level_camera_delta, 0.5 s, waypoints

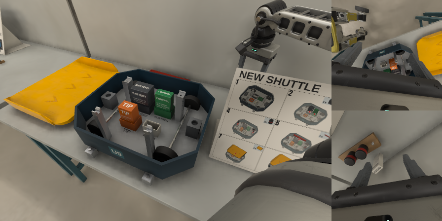R 337 320 539, 15 98 12, -62 0 78, 74. L -307 80 128, 0 100 0, -53 0 85, 110. Base. Head -32 45. Camera 486, 0 71 71, 100 0 0

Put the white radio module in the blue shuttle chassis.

R602555499505430497500 L500500500 B500500500 E501500
